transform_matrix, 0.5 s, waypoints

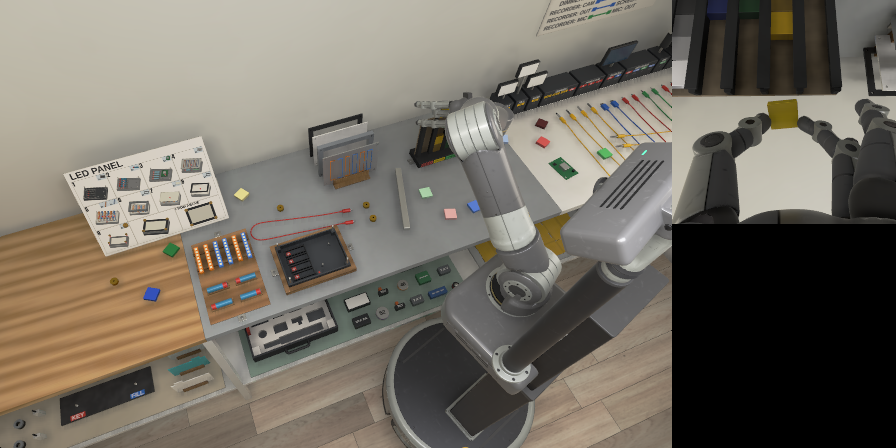R 643 -341 245, 79 -26 -56, 34 94 4, 35, tips 0 -30 176, 30 100 173, 0 29 178, -30 100 173. Base. Camera -49 676 1334, 43 -33 -84, -62 -79 0
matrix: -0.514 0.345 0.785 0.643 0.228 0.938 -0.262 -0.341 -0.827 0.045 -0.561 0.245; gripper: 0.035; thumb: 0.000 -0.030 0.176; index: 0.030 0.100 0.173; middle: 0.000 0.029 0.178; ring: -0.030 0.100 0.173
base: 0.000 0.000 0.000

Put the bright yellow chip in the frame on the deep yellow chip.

matrix: -0.195 0.308 0.931 0.631 0.094 0.951 -0.295 -0.337 -0.976 0.030 -0.214 0.243; gripper: 0.021; thumb: 0.000 -0.024 0.175; middle: 0.000 0.020 0.176
